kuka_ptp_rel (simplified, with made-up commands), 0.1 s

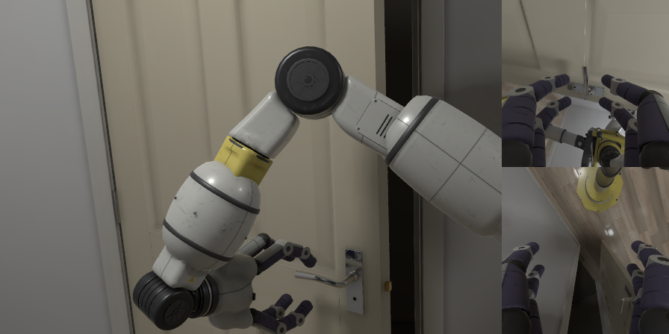R joints 119 -11 -81 86 119 -94 -46, 398 244 1179, 0 0 -100, -83 56 0, 202, tips 29 -117 235, 29 116 235, -29 116 235, -29 -116 235. L joints 153 49 99 97 -123 -110 17, 288 821 1037, 68 -69 -25, 23 -13 96, 69, tips 30 47 235, 29 -48 234, -29 -47 235, -29 47 235. Torso joints 597. Camera -1273 765 1810, 95 8 -31, 6 -100 -7

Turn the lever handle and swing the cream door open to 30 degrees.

R: PTP_REL {A1 0.07, A2 0.02, A3 0.05, A4 0.13, A5 0.02, A6 0.02, A7 0.14}
L: PTP_REL {A1 0.20, A2 0.69, A3 -1.10, A4 -1.42, A5 -0.22, A6 -1.22, A7 0.07}
L: GRIP(70.4)
